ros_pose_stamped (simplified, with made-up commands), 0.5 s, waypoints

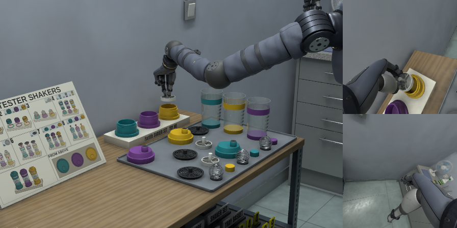R 588 -31 449, 0 0 -100, 100 0 0, 96, tips 15 -12 123, 21 106 124, 4 106 125, -13 107 122, -28 104 102. L 622 558 135, 0 0 -100, -99 -17 0, 3, tips 15 -40 124, 24 -58 125, 6 -57 125, -10 -43 56, -22 -42 51. Base. Camera -1439 1007 738, 93 -21 -31, -22 -98 0
right_pose: {position: {x: 0.5882, y: -0.0308, z: 0.4492}, orientation: {x: 0.707, y: 0.707, z: 0.000, w: 0.000}}
right_gripper: {position: 0.0960}
right_thumb: {thumb_x: 0.0149, thumb_y: -0.0120, thumb_z: 0.1231}
right_index: {index_x: 0.0211, index_y: 0.1056, index_z: 0.1242}
right_middle: {middle_x: 0.0039, middle_y: 0.1063, middle_z: 0.1253}
right_ring: {ring_x: -0.0125, ring_y: 0.1067, ring_z: 0.1216}
right_little: {little_x: -0.0282, little_y: 0.1044, little_z: 0.1022}
left_pose: {position: {x: 0.6222, y: 0.5576, z: 0.1345}, orientation: {x: 0.764, y: -0.645, z: 0.000, w: 0.003}}
left_gripper: {position: 0.0027}
left_thumb: {thumb_x: 0.0151, thumb_y: -0.0402, thumb_z: 0.1237}
left_index: {index_x: 0.0240, index_y: -0.0584, index_z: 0.1252}
left_middle: {middle_x: 0.0057, middle_y: -0.0575, middle_z: 0.1246}
left_ring: {ring_x: -0.0101, ring_y: -0.0432, ring_z: 0.0559}
left_little: {little_x: -0.0218, little_y: -0.0418, little_z: 0.0511}
base: {forward: 0.0000, left: 0.0000, turn_left: 0.000}

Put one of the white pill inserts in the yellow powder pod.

right_pose: {position: {x: 0.5888, y: -0.0312, z: 0.4491}, orientation: {x: 0.707, y: 0.707, z: 0.000, w: 0.000}}
left_pose: {position: {x: 0.6194, y: 0.5582, z: 0.1142}, orientation: {x: 0.767, y: -0.642, z: 0.002, w: -0.002}}
left_gripper: {position: 0.0000}
left_thumb: {thumb_x: 0.0171, thumb_y: -0.0572, thumb_z: 0.1167}
left_index: {index_x: 0.0217, index_y: -0.0482, index_z: 0.1213}
left_middle: {middle_x: 0.0055, middle_y: -0.0505, middle_z: 0.1216}
left_ring: {ring_x: -0.0105, ring_y: -0.0426, ring_z: 0.0555}
left_little: {little_x: -0.0211, little_y: -0.0408, little_z: 0.0514}
base: {forward: 0.0000, left: 0.0000, turn_left: -0.001}
